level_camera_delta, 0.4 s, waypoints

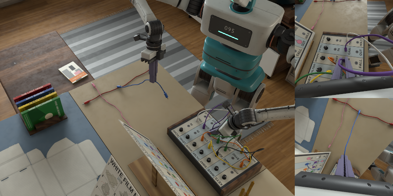R 27 1088 1089, -1 98 -21, 58 18 79, 3. L 299 1246 899, -39 86 33, 65 0 76, 11. Base. Camera 1325, 0 75 67, 100 0 0

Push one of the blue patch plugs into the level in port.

R498420502484470502498 L501501500500500499489 B500500500
